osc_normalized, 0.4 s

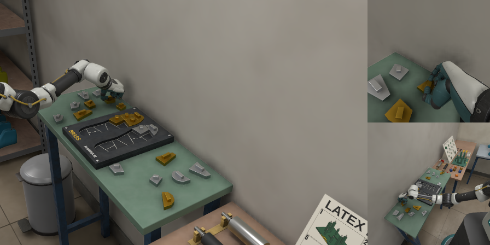R 659 -366 28, 19 29 -94, 92 -38 6, 6, tips 18 31 107, 18 61 108, 7 43 68, -10 40 61, -21 39 55. Base. Camera -680 -1198 829, 81 29 -50, 37 -92 7

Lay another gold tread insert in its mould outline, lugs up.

[-0.109, -0.110, 0.145, -0.001, -0.005, -0.225, 1.00, 0.000, 0.000, 0.000, 0.000, 0.000, 0.000, 0.000, 0.000, -0.021, 0.001, 0.002, -0.010, -0.005, 0.004, -0.013, 0.000, 0.000, 0.000]
